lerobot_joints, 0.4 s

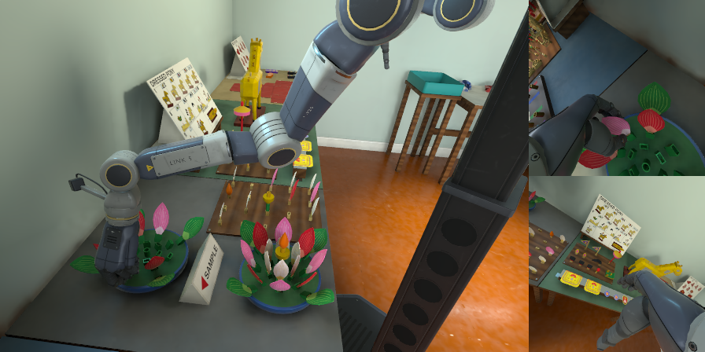R joints 0 105 98 110 -74 -103 -133, 362 -400 401, 0 0 -100, 91 42 0, 96, tips 15 -12 123, 21 106 124, 4 106 125, -13 107 122, -28 104 102. L joints 15 33 53 58 -40 -71 67, 382 533 70, 21 -29 -93, 48 -80 36, 19, tips 15 -30 124, 24 -64 126, 7 -64 126, -10 -41 65, -22 -39 59. Torso joints 707. Base. Camera -132 666 604, 57 -63 -53, -72 -69 5
{"right_j1.pos": -0.2, "right_j2.pos": 104.9, "right_j3.pos": 98.4, "right_j4.pos": 110.3, "right_j5.pos": -74.2, "right_j6.pos": -102.8, "right_j7.pos": -132.8, "right_grip.pos": 100, "right_thumb_x.pos": 15.0, "right_thumb_y.pos": -12.1, "right_thumb_z.pos": 123.1, "right_index_x.pos": 21.1, "right_index_y.pos": 105.7, "right_index_z.pos": 124.2, "right_middle_x.pos": 4.0, "right_middle_y.pos": 106.3, "right_middle_z.pos": 125.3, "right_ring_x.pos": -12.5, "right_ring_y.pos": 106.7, "right_ring_z.pos": 121.6, "right_little_x.pos": -28.1, "right_little_y.pos": 104.4, "right_little_z.pos": 102.2, "left_j1.pos": 15.1, "left_j2.pos": 32.6, "left_j3.pos": 53.4, "left_j4.pos": 57.8, "left_j5.pos": -40.4, "left_j6.pos": -71.4, "left_j7.pos": 66.8, "left_grip.pos": 20, "left_thumb_x.pos": 15.4, "left_thumb_y.pos": -30.1, "left_thumb_z.pos": 124.4, "left_index_x.pos": 24.1, "left_index_y.pos": -64.2, "left_index_z.pos": 125.8, "left_middle_x.pos": 6.7, "left_middle_y.pos": -64.3, "left_middle_z.pos": 125.5, "left_ring_x.pos": -9.8, "left_ring_y.pos": -41.0, "left_ring_z.pos": 64.6, "left_little_x.pos": -21.7, "left_little_y.pos": -39.2, "left_little_z.pos": 58.7, "t1.pos": 706.5, "forward.pos": 0.0, "left.pos": 0.0, "turn_left.pos": 0.0}

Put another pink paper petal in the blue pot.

{"right_j1.pos": -0.1, "right_j2.pos": 104.9, "right_j3.pos": 98.4, "right_j4.pos": 110.3, "right_j5.pos": -74.2, "right_j6.pos": -102.8, "right_j7.pos": -132.8, "right_grip.pos": 100, "right_thumb_x.pos": 14.9, "right_thumb_y.pos": -12.0, "right_thumb_z.pos": 123.1, "right_index_x.pos": 21.1, "right_index_y.pos": 105.6, "right_index_z.pos": 124.3, "right_middle_x.pos": 3.9, "right_middle_y.pos": 106.3, "right_middle_z.pos": 125.3, "right_ring_x.pos": -12.6, "right_ring_y.pos": 106.7, "right_ring_z.pos": 121.6, "right_little_x.pos": -28.2, "right_little_y.pos": 104.3, "right_little_z.pos": 102.2, "left_j1.pos": 15.4, "left_j2.pos": 33.1, "left_j3.pos": 53.3, "left_j4.pos": 61.4, "left_j5.pos": -39.9, "left_j6.pos": -74.5, "left_j7.pos": 64.1, "left_grip.pos": 20, "left_thumb_x.pos": 15.5, "left_thumb_y.pos": -29.2, "left_thumb_z.pos": 124.3, "left_index_x.pos": 24.1, "left_index_y.pos": -64.8, "left_index_z.pos": 125.7, "left_middle_x.pos": 6.6, "left_middle_y.pos": -64.4, "left_middle_z.pos": 125.5, "left_ring_x.pos": -9.8, "left_ring_y.pos": -40.0, "left_ring_z.pos": 65.5, "left_little_x.pos": -21.6, "left_little_y.pos": -39.3, "left_little_z.pos": 59.3, "t1.pos": 706.6, "forward.pos": 0.0, "left.pos": 0.0, "turn_left.pos": 0.0}
